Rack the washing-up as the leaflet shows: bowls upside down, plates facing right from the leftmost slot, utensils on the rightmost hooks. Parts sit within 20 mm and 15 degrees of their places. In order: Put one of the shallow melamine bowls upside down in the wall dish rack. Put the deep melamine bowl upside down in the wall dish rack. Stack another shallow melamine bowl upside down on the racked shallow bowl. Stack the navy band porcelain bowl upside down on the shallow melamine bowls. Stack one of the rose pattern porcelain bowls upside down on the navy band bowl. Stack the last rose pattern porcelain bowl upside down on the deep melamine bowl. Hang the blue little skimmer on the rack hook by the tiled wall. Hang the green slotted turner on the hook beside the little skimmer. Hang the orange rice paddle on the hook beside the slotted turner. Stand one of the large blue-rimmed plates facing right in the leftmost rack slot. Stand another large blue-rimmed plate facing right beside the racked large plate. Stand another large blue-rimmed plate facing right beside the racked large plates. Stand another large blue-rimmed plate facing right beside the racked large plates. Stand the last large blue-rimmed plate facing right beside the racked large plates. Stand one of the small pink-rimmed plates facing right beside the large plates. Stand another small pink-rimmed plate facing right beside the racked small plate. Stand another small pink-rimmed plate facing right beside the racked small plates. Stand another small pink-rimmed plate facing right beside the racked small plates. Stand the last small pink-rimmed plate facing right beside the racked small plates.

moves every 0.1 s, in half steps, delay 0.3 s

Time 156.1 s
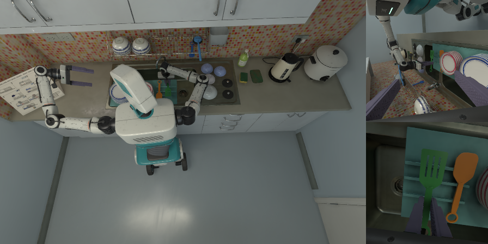C568 R468823475500599515400500498015e534757432 L350741430585550518451587490128e311739353

R572458551549500500500e574488449
R565468562549500502500e562500449
R562480577549500502500
R556488590549500500500
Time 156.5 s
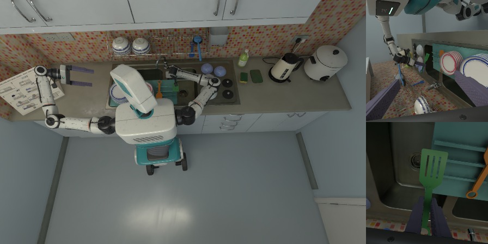C568 R485812484499587549400500498015e553753423 L350741430585550518451587490128e311739353

R546494600549500500500
R536498605551500501500
R529498609551500501500e484542503
R519498608549500502500e468548514
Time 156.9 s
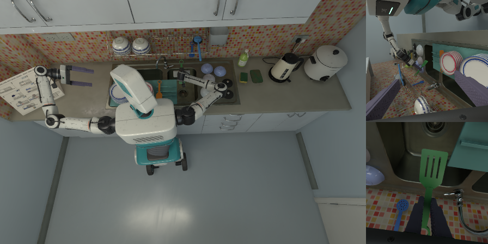C568 R498808503498563577400500498015e563755413 L350741430585550518451586490128e311739353

R511500600545500500500e457552520
R508502584539500501500
R506500560527500502500
R504500538516500501500
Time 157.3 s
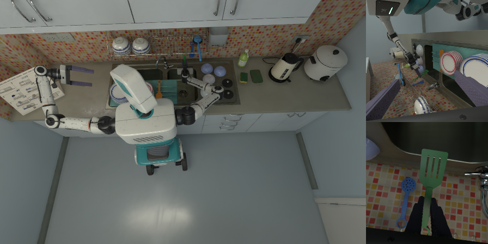C568 R504808526498531595400500498015e560764413 L350741430585550518451586490128e311739353

R501500518508502501500
hold
hold
hold
